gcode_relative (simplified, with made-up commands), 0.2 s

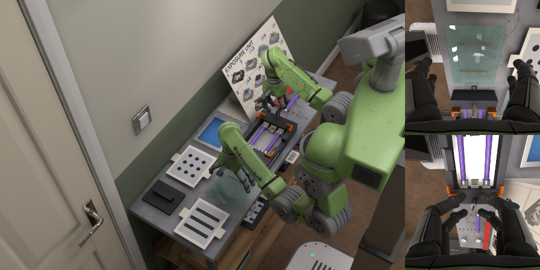R 457 -266 141, -9 1 -100, 100 0 -9, 21, tips 19 -19 146, 18 18 147, -18 18 147, -18 -18 146. L 445 90 89, 0 0 -100, 100 0 0, 126, tips 18 82 142, 18 -81 143, -18 -81 143, -18 81 143. Base. Camera -134 942 1562, 41 -50 -76, -82 -56 -7

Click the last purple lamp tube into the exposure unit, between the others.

T1 G91 G1 X8.2 Y-46.0 Z2.7 A0.0 B-4.3 C0.5 S20.9
T2 G91 G1 X0.0 Y-0.3 Z0.0
